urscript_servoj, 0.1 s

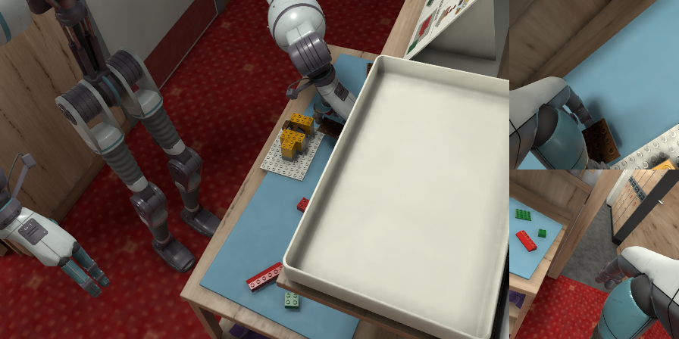R joints -32 66 31 136 49 -63 34, 428 -435 249, 1 0 -100, 100 1 1, 119, tips 21 -14 152, 30 130 154, 6 130 155. L joints 32 44 -39 110 27 -91 50, 581 271 88, -27 7 -96, -94 -23 25, 37, tips 22 -19 153, 22 -96 155, 9 -55 78. Torso joints 567. Base. Camera 1047 -470 1096, -44 40 -80, 78 62 -12
servoj([-0.5648, 1.1518, 0.5348, 2.3699, 0.8625, -1.1042, 0.5944]) # right
rq_move(0) # right
set_thumb([0.021, -0.014, 0.152]) # right
set_index([0.030, 0.130, 0.154]) # right
set_middle([0.006, 0.130, 0.155]) # right
servoj([0.5655, 0.7615, -0.6833, 1.9202, 0.4766, -1.5957, 0.8812]) # left
rq_move(177) # left
set_thumb([0.022, -0.019, 0.153]) # left
set_index([0.022, -0.096, 0.155]) # left
set_middle([0.009, -0.055, 0.078]) # left
set_torso([0.567])
set_base([0.000, 0.000, 0.0000])

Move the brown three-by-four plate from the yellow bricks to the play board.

servoj([-0.5658, 1.1515, 0.5315, 2.3680, 0.8622, -1.1021, 0.5939]) # right
set_thumb([0.021, -0.013, 0.152]) # right
servoj([0.5897, 0.7303, -0.7505, 1.8441, 0.3049, -1.5057, 0.8814]) # left
rq_move(210) # left
set_thumb([0.024, -0.047, 0.148]) # left
set_index([0.026, -0.069, 0.150]) # left
set_middle([0.009, -0.055, 0.079]) # left
set_base([0.000, 0.000, 0.0001])
